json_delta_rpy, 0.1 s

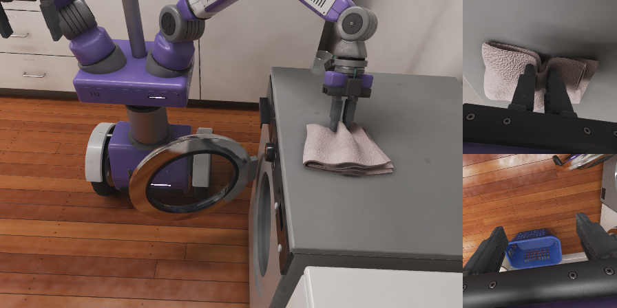R 402 -88 1039, 0 0 -100, 0 100 0, 94. L 467 598 880, 46 0 -89, -1 100 -1, 18. Camera 1048 329 1383, -68 2 -73, -2 100 5

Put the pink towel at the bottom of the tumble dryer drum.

{"left": {"grip": 0.10}}
